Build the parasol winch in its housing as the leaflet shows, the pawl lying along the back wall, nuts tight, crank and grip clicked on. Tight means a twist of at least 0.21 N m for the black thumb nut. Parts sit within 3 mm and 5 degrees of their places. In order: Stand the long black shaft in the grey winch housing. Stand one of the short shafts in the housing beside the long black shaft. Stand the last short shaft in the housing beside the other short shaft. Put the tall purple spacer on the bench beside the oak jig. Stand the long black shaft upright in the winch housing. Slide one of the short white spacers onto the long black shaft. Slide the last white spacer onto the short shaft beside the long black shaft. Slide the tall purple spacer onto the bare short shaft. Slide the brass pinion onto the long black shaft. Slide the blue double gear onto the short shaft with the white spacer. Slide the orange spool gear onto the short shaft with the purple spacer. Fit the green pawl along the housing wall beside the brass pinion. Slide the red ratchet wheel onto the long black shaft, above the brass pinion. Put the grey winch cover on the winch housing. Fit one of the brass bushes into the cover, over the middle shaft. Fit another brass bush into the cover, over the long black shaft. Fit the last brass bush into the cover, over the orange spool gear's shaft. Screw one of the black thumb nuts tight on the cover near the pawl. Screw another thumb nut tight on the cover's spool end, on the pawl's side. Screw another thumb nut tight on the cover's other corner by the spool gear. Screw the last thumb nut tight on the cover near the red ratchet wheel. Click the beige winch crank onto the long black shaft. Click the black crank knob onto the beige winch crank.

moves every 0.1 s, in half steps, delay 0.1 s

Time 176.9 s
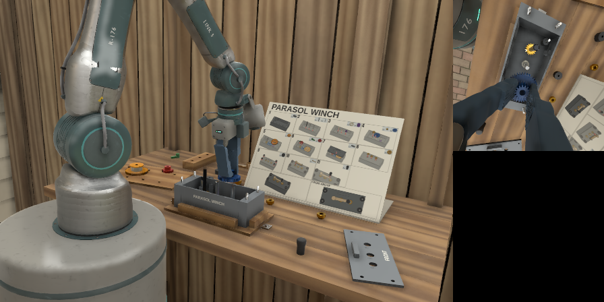C516 R505587508505599509547489588021e451452462

R461508521
R474514516
R488518504
R496518498
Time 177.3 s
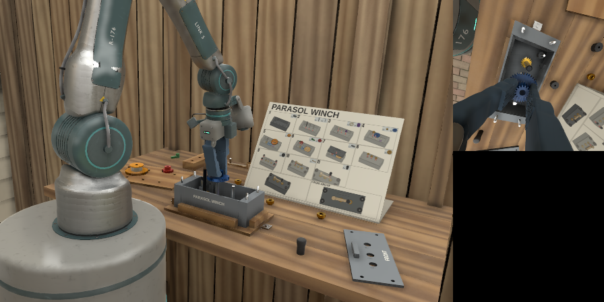C516 R498589512506599509546489588021e449452464

R499516498
R499508498
R499502498
hold
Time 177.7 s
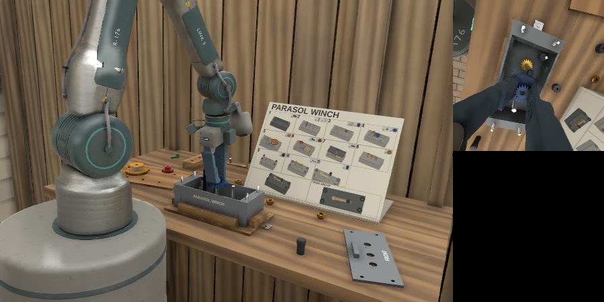C516 R497593512505599509547489588021e452453466

hold
R499510498
R499524498
R500538500
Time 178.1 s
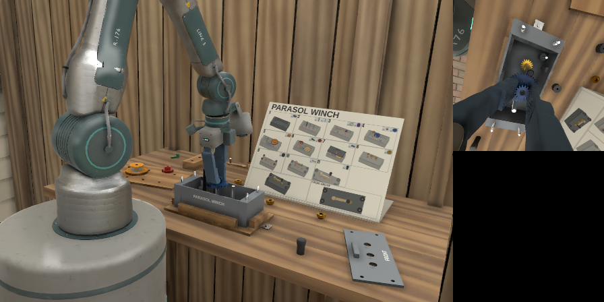C516 R497594512505599509547489588021e453453467

R500546500
R499540498
R497526497500500500510
R497510497500500500505
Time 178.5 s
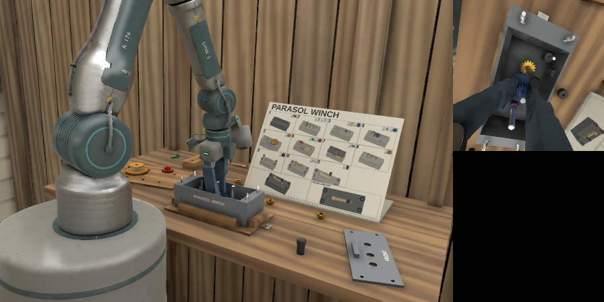C516 R497603512505599509547490588021e460457473

R499500498
hold
hold
hold
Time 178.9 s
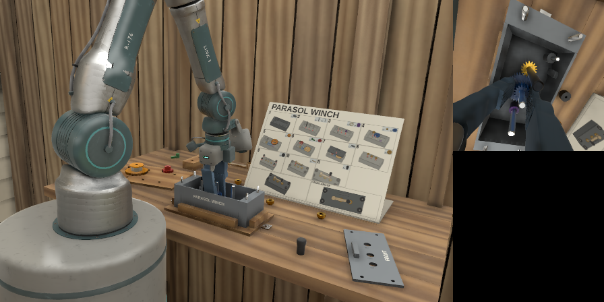C516 R497605512505599509547490588026e461457474

R498482501
R498462501
R497436500
R494418502
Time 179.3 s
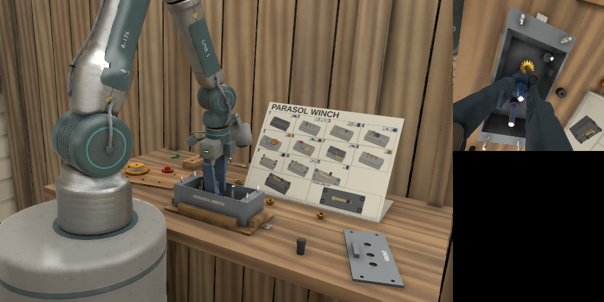C516 R497600512505599509547490588026e458456472

R480422516500504500500
R462442533498508501530
R443472554497512503500
R430496566497516503500
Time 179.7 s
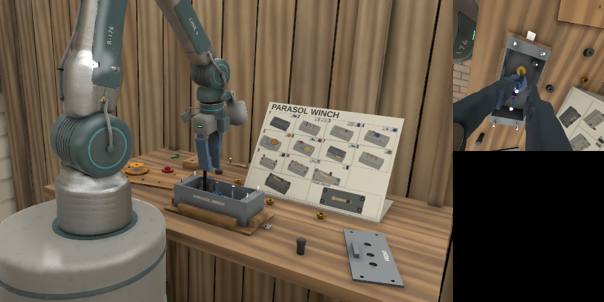C516 R492585517505600508550490586026e446452463

R421510571497518503500
R420512572498516504500
R419512575499516506500
R422514575499516506500
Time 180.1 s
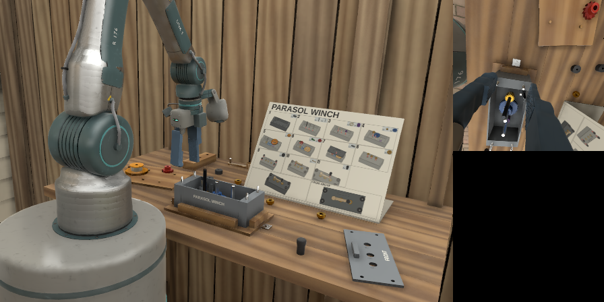C516 R476587533505600505561493579056e444453470

R425516576498516504500
R426518577498514504500
R427518579501514504500
R429518580501514504500
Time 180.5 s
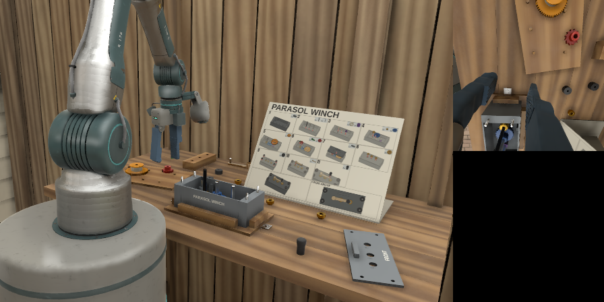C516 R460591550504600502570496572056e443456483

R430520579501512504500
R433522582499512506500
R434522581499512506500
R436520580500512503500
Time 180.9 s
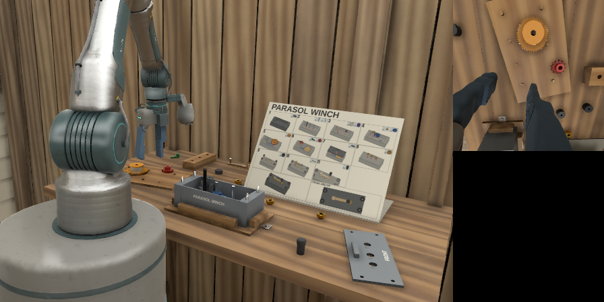C516 R445595567502600500577498564056e439463497

R441518570500512503500
R449516561501510504500
R465510543503506503500
R479504525
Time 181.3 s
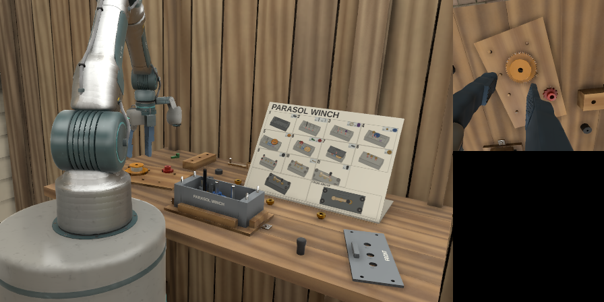C516 R434599582500600499581500558056e434470510

R492500509501502502500
hold
hold
hold
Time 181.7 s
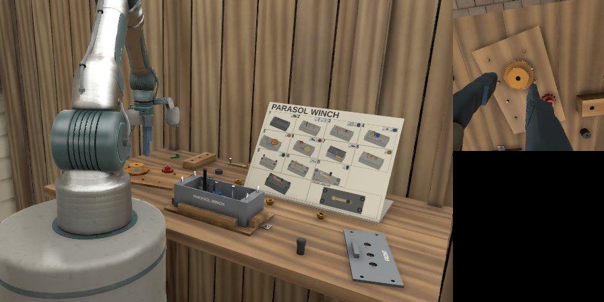C516 R432600585500600500582500557056e433472513

hold
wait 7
R501502494500508500500
R501508494500516500500
R500514497500524500500
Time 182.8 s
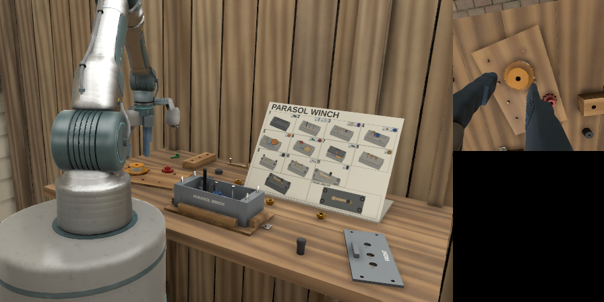C516 R432601584500600500584500554056e433472513

R499520498500528500500
R500528497502526499500
R500534497502520499500
R500530497500512500500
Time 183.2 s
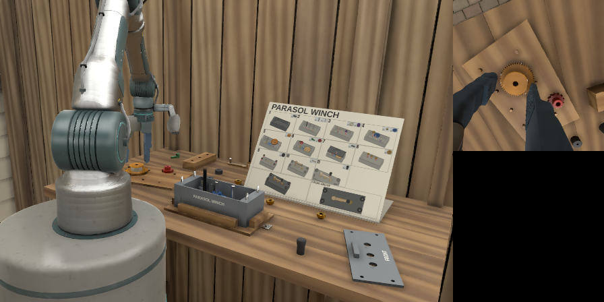C516 R432606584500600500593500537056e433475515

R499520496
R500508497
hold
hold
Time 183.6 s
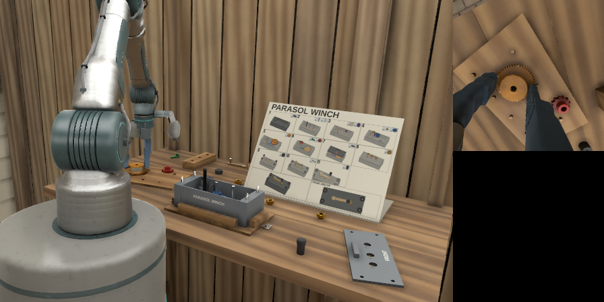C516 R432611584500600499594500534056e433477518

R500496497501500502486
hold
hold
hold
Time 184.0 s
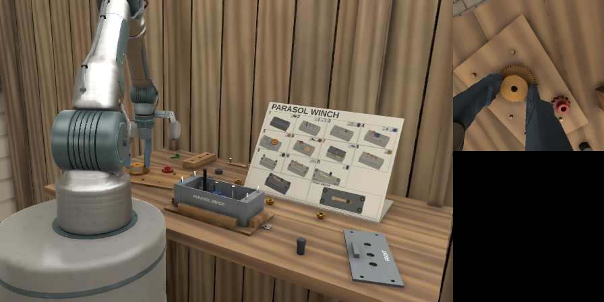C516 R432611584500600500594500533047e433477518

hold
hold
R500482497500500500494
R504462492
R518442475
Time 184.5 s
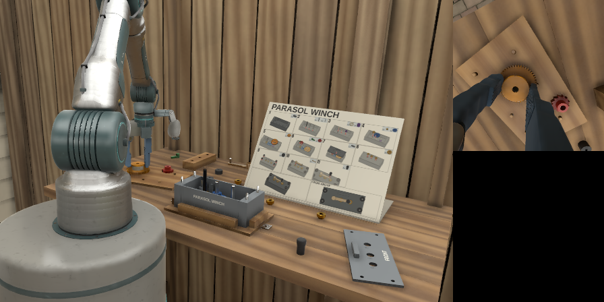C516 R432608584499600500594501534046e433476517

R536432456
R555440438500502500500
R564454426499504498500
R570462421499504498500
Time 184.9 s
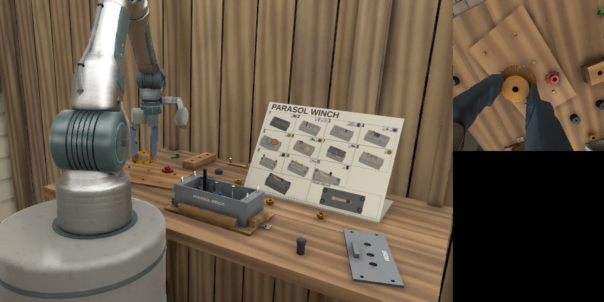C516 R441596574499600501594501533046e436467506

R570462421499504498500
R570462418
R570462418499502498500
R570462418499504498500
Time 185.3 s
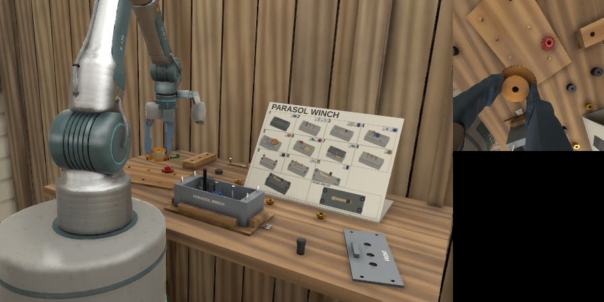C516 R456589557499600501595500531046e442459490

R570464418
R572468417499504498500
R573474415499506498500
R573480415497506500500
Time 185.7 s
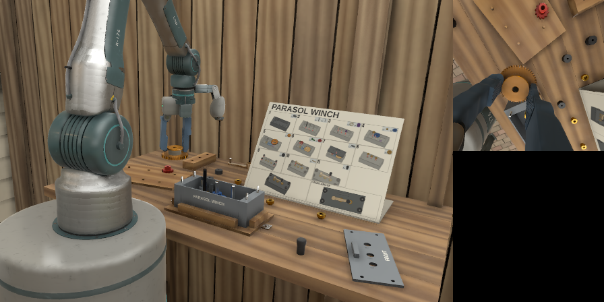C516 R471582540499600501596500528046e444454475

R573484415496506498500
R576490416497508497500
R575494414497508497500
R575498414499508498500
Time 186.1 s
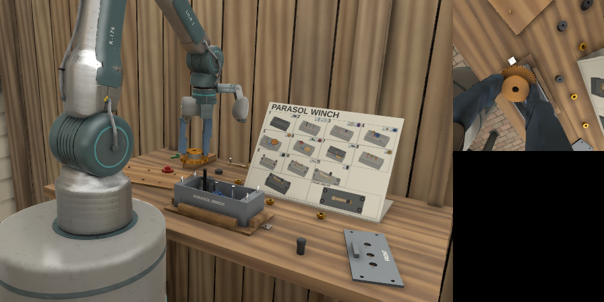C516 R487579522499600501597501522046e445452465

R575502414499508498500
R576506416497510497500
R574510417497510497500
R565518425
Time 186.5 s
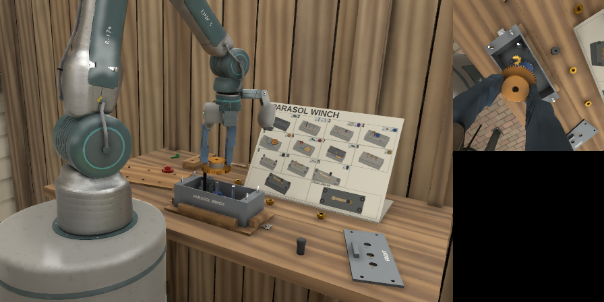C516 R503580504499600501599501516046e447452460

R555524438496504498500
R536522458
R521516475
R508506488
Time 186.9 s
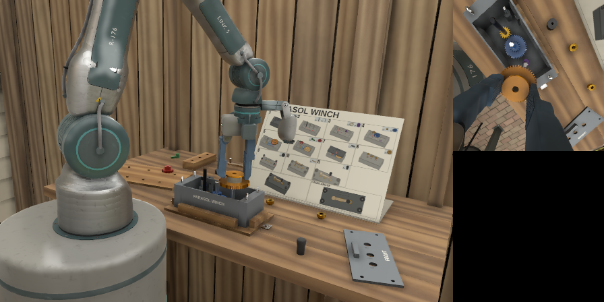C516 R513585493499600500599501514046e454453460

hold
hold
hold
hold
hold
